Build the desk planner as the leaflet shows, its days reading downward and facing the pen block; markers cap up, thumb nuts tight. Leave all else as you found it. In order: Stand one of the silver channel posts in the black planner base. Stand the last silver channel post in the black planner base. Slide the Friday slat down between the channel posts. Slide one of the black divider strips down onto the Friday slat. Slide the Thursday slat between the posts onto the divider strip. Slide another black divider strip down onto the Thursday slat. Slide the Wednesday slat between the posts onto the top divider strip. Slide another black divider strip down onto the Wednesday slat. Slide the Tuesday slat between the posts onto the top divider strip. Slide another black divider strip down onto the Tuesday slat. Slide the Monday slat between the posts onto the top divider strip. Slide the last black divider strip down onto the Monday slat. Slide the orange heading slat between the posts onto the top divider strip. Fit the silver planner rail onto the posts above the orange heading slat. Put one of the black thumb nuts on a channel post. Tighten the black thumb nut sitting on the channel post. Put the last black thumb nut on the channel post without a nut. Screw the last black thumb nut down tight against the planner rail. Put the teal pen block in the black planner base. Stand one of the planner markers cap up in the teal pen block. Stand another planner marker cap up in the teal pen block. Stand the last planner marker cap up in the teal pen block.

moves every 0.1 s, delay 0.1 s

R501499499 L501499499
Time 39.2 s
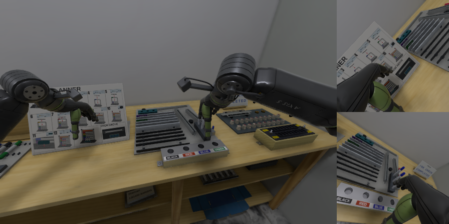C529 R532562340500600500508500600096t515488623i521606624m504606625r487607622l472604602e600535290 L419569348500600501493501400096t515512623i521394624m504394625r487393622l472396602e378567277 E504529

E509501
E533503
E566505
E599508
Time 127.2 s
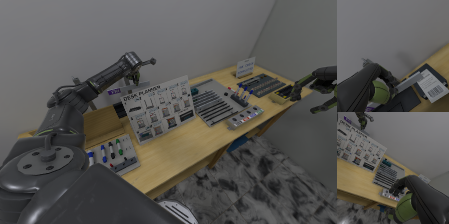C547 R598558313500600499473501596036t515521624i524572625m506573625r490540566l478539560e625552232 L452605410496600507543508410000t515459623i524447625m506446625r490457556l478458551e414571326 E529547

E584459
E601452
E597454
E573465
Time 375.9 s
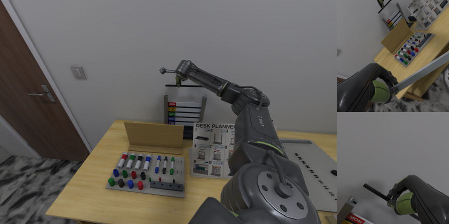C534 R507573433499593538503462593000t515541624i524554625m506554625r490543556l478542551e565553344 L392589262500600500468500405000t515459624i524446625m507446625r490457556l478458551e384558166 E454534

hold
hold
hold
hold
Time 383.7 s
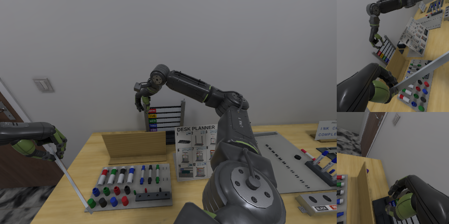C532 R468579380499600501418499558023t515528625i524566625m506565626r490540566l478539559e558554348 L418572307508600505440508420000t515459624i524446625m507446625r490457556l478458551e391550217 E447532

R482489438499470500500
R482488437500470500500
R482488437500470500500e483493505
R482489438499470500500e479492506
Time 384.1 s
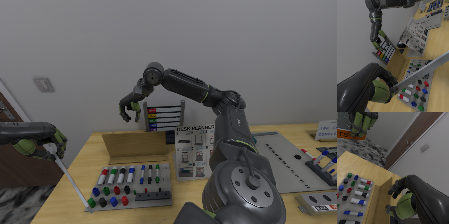C532 R461575354500600500401500517023t515528625i524566625m506565626r490540566l478539559e556553348 L418572308508600505440508420000t515459624i524446625m507446625r490457556l478458551e391550217 E447532

R482488437499469500500e473493507
R482489438500470500500e467492507
R482489438500470500500
R482489438499471500500
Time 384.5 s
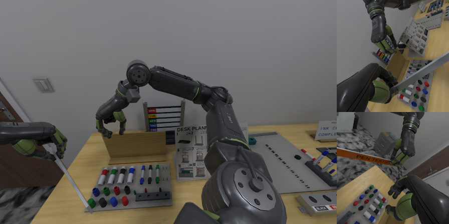C532 R453570327500600500404500471023t515528625i524566625m506565626r490540566l478539559e545550351 L418572308508600505440508420000t515459624i524446625m507446625r490457556l478458551e391550217 E447532

R483489439499471500500
R484489441500472500500
R486491448500475500500
R488492457500480500500e461492494
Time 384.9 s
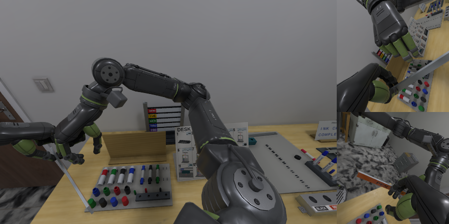C532 R445566302500600500425501434023t515528625i524566625m506565626r490540566l478539559e525547352 L418572308508600505440508420000t515459624i524446625m507446625r490457556l478458551e391550217 E447532

R492494469499486500500 L501499499
R495496479499490500500
R498498490
hold
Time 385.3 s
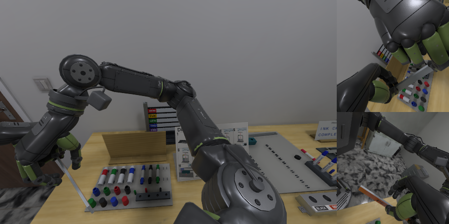C532 R442564290501600500440500420023t515528625i524566625m506565626r490540566l478539559e511544350 L419572308508600505440508420000t515459624i524446625m507446625r490457556l478458551e391550217 E447532

R501499499
hold
R500499499
R496503504501500501500
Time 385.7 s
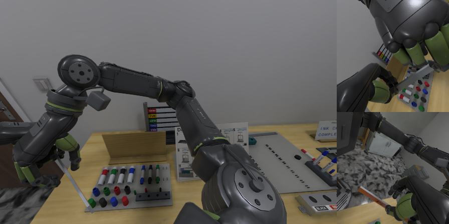C532 R442564290500600500440500420023t515528625i524566625m506565626r490540566l478539559e511544350 L419572308508600505440508420000t515459624i524446625m507446625r490457556l478458551e391550217 E447532

R492509508501501502500
R491513508
R493515506500501501500
R495515503500501501500
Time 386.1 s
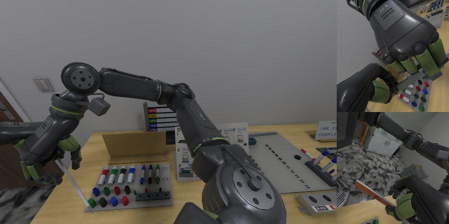C532 R439568293499600500439499421023t515528625i524566625m506565626r490540566l478539559e511546350 L419572308508600505440508420000t515459624i524446625m507446625r490457556l478458551e391550217 E447532

R498513501
R500508499
hold
hold
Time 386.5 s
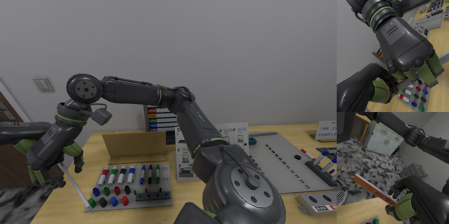C532 R438573294498600500439499421023t515528625i524566625m506565626r490540566l478539559e511550351 L419572308508600505440508420000t515459624i524446625m507446625r490457556l478458551e391550217 E447532

hold
Rt500507500i500495500m500494500
hold
Rt500507500i499495500m500494500 Lt509455469
Rt500506500i499495500m500494500
Rt500506500i500495500m500494500
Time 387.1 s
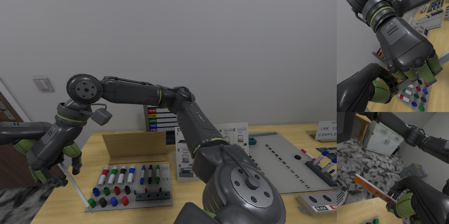C532 R438573294498600500439499421011t515534625i524561625m506559626r490540566l478539559e512550351 L419572308508600505440508420000t515459624i524446625m507446625r490457556l478458551e391550217 E447532

Rt500506500i500495500m500494500
Rt500503499i500494500m500499499
R500499499i500494500
Rt501507498i500498499m500495498
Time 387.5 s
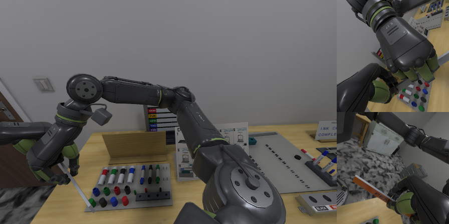C532 R438573294498600500439499421002t515538626i524556626m506555627r490540566l478539559e511550351 L419572308508600505440508420000t515459624i524446625m507446625r490457556l478458551e391550217 E447532

Rt501515495i499496497m500492497r500500498l501500499
Rt502522492i498493496m499489496r500500497l501500497
Rt502522491i498491496m499489494
Rt502521492m499489495r500500497l501500497
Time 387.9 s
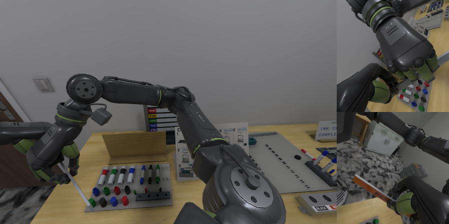C532 R437573294498600500439499421000t515540625i524555625m506555626r490540564l479539558e511550351 L419572308508600505440508420000t515459624i524446625m507446625r490457556l478458551e391550217 E447532

Rr500500497
Rl501501498
Rr500500497l500500498
hold
Rt504533483i496485493m499482490r500501498l500501498 Lt504474488i496517492m498514492
Rt508548467i494476487m498474483 Lt499500500i500501500m500501500
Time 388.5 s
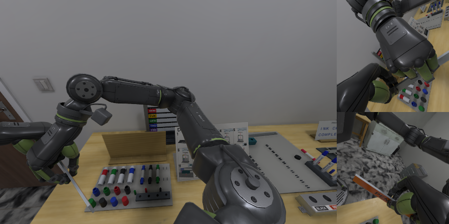C532 R437573294498600500439499421000t515540625i525555625m506555626r490540559l479540554e511550351 L419572308508600505440508420000t515459624i524446625m507446625r490457556l478458551e391550217 E447532

Rt509552462i493474485m498472481r500501499 Lt500502500i500498500m502498500
Rr500501498l500501499 Lt501503499i500495500m504496500
Ri494473485 Lt501506499i500494499m501494499r500501502l500501501
Li500494500m501494500r500500504l501503503
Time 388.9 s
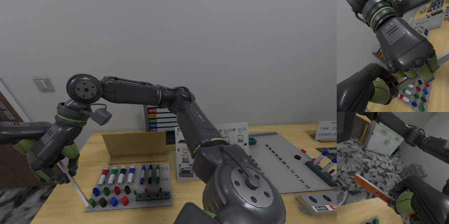C532 R437573294498600500439499421000t515541624i523554625m506554626r490541558l479541552e511550351 L419572308508600505440508420004t515462624i524443625m506443625r490457556l478458551e391550217 E447532

Rr499501499l500500499 Lt500503500i500499500m500497500r500501504l500501504
Lt500500501m500501501r500502506l500500505
Lr500502505l500501504
Lr500501504l501501504
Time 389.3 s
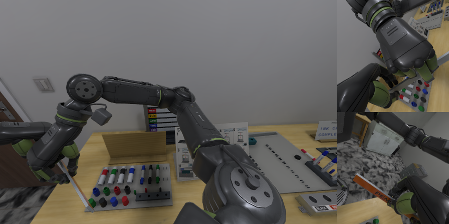C532 R437573294498600500439499421000t515541624i524554625m506554626r490542556l478542551e511550351 L419572308508600505440508420013t515467624i524440625m506439625r490459561l478460555e391550217 E447532

Ll501501503
Lr500500502
hold
hold
L498496499
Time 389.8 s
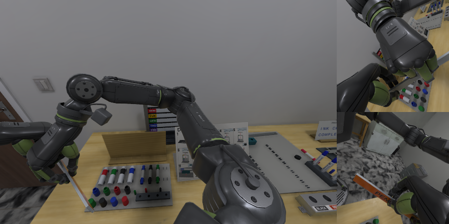C532 R437573294498600500439499421000t515541624i524554625m506554626r490542556l478542551e511550351 L419572308508600505440508420011t515466625i524440625m506440626r490460566l479461560e391550217 E447532

L494489502
L489483502
L483481499
L474486493500499500500
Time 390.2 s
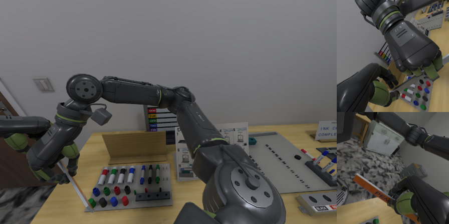C532 R437573294498600500439499421000t515541624i524554625m506554626r490542556l478542551e511550351 L415567309508600505440508420011t515466625i524440625m506440626r490460566l479461560e392548219 E447532

L465495487500497501500
R502499501500502500500 L462510494500493501500
R504499508501505501500 L465526512499488500500
R508500519501509502500 L470536527498484500500
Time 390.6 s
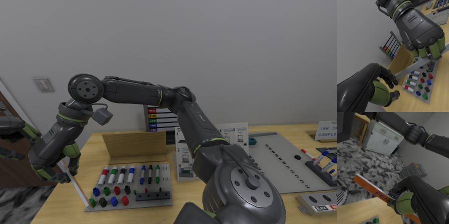C532 R438573296498600500437499422000t515541624i524554625m506554626r490542556l478542551e512550351 L400568307507600505447508416011t515466625i524440625m506440626r490460566l479461560e391548217 E447532

R513501530501514503500e534500505 L473539534499483501500
R518501541500520504500 L474540535499482502500
R521500549501524506500 L474539533499482502500
R523501553502527506500 L475541530499481501500
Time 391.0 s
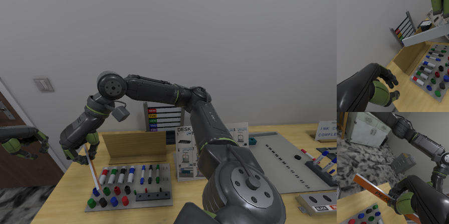C532 R444574310493600502420496440000t515541624i524554625m506554626r490542556l478542551e527550353 L387585321505600504470505405011t515466625i524440625m506440626r490460566l479461560e395554225 E447532

R523502555502528505500 L477546525499479501500
R523502555501528505500 L482551517499477502500e513519516
R522501555501528506500 L488555508499475502500e503521501
R522501555502529506500 L497555497499474502500e492520488
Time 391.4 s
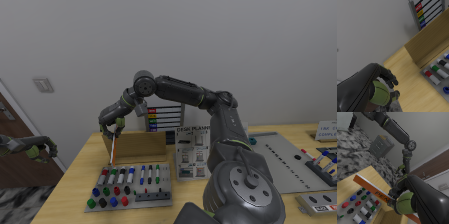C532 R453576335487599508403489478000t515541624i524554625m506554626r490542556l478542551e550554350 L377606331503600502502502400011t515466625i524440625m506440626r490460566l479461560e402561236 E447532

R522502555502529505500 L506555486499475502500
R522501555502528506500 L513552478500476502500
R522501556502528506500 L517550474500477501500
R523502556502528505500 L517545475499479500500
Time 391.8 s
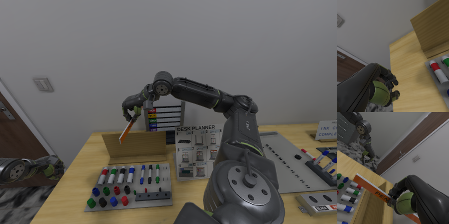C532 R463576361483597517404480520000t515541624i524554625m506554626r490542556l478542551e565555345 L380630325500600502537501407011t515466625i524440625m506440626r490460566l479461560e397567228 E447532

R522502556502529505500 L514538479499482500500
R521502556502529506500 L511528483499486500500
R521501556502529506500 L507520487500490500500
R521501555502528506500 L504511492500494500500
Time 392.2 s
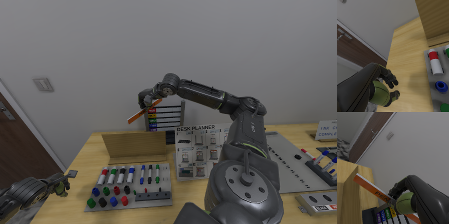C532 R473578386485595526423472558000t515541624i524554625m506554626r490542556l478542551e570556342 L385645317500600500558500419011t515466625i524440625m506440626r490460566l479461560e395574223 E447532

R521501556502528506500
R521502556502528505500t509550463i494473484m497472480r500501500e487500508
R520502555501528505500e482499510
R518501550501526505500e479499511 Le501499502
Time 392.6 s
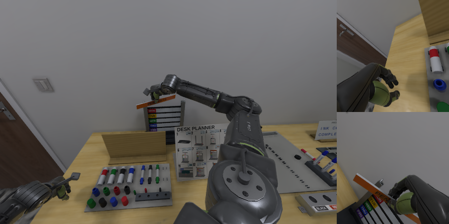C532 R482580412490594533457466583000t515541624i523554625m506554626r490543556l478542551e568557343 L386648316500600500561500421011t515466625i524440625m506440626r490460566l479461560e395576222 E447532

R515501542502522504500
R511499532502517503500
R507499521501512502500
R504499511501508502500 L500499498
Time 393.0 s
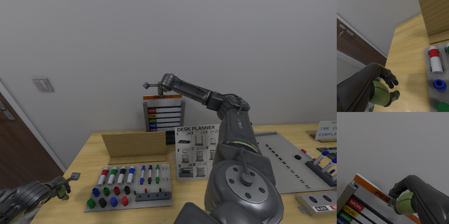C532 R489580430495593537485463592000t515541624i523554625m507554626r490543556l478542551e560557347 L386648316500600500561500421011t515466625i524440625m506440626r490460566l479461560e395576222 E447532

R501499503
hold
hold
hold
hold
